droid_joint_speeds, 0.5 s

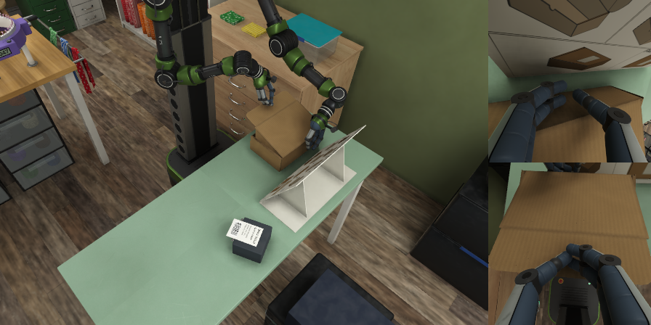R joints -35 -9 124 25 -74 109, 422 40 174, 46 7 -89, 15 -99 0, 0, tips 0 -5 145, 12 4 146, -12 3 146. L joints -1 33 45 67 -82 72, 665 55 69, 11 -43 -90, -7 -90 43, 8, tips 0 13 145, 12 -12 147, -12 -12 147. Torso joints 699. Base. Camera 1198 -904 1204, -45 46 -77, 70 72 2

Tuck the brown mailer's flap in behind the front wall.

[-0.03, -0.10, -0.09, 0.02, 0.22, -0.14, 1.00, 0.000, 0.000, 0.000, 0.000, 0.000, 0.000, 0.000, 0.000, 0.000, 0.00, 0.00, 0.00, 0.00, 0.00, 0.00, 0.94, 0.000, 0.000, 0.000, 0.000, 0.000, 0.000, 0.000, 0.000, 0.000, 0.000, 0.000, 0.000, 0.000]
